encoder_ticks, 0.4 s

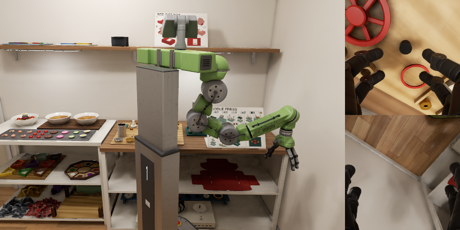R joints 37 -26 80 62 112 157 -15, 378 -422 927, 0 0 -100, 0 100 0, 126, tips 18 -74 147, 18 74 147, -18 74 147, -18 -74 147. L joints 69 21 40 37 138 121 70, 275 695 845, 0 0 -100, -100 -1 0, 53, tips 19 34 147, 18 -35 147, -18 -35 146, -18 34 146. Torso joints 711. Base. Camera -741 -979 1522, 57 77 -30, 81 -59 1
2472,1754,2956,2757,3320,3840,1872,126,18,-74,147,18,74,147,-18,74,147,-18,-74,147,2829,2288,2500,2473,3623,3427,2846,53,19,34,147,18,-35,147,-18,-35,146,-18,34,146,711,0,0,2048

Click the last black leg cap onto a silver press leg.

2471,1754,2956,2757,3319,3840,1872,126,18,-74,147,18,74,147,-18,74,147,-18,-74,147,2837,2301,2468,2469,3643,3392,2858,30,19,22,147,18,-22,147,-18,-22,146,-18,22,146,711,0,0,2048
